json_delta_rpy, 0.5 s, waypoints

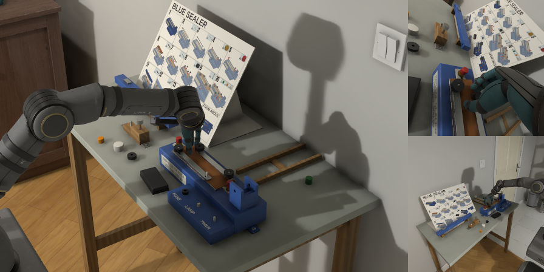R 616 34 84, 0 0 -100, 69 72 0, 27, tips 13 20 105, 18 58 105, 3 60 106. Base. Camera -109 -1179 1018, 45 71 -54, 85 -53 0

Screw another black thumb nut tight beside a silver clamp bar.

{"arm": {"position": {"x": 21.1, "y": 9.8, "z": -0.8}, "rotation": {"roll": -0.1, "pitch": 0.2, "yaw": 0.0}, "grip": 0.32, "thumb": {"thumb_x": 0.2, "thumb_y": 0.0, "thumb_z": 0.0}, "index": {"index_x": 0.5, "index_y": -0.3, "index_z": 0.0}, "middle": {"middle_x": 0.1, "middle_y": -2.4, "middle_z": -0.5}}, "base": {"forward": -0.1, "left": -0.1, "turn_left": 0.0}}
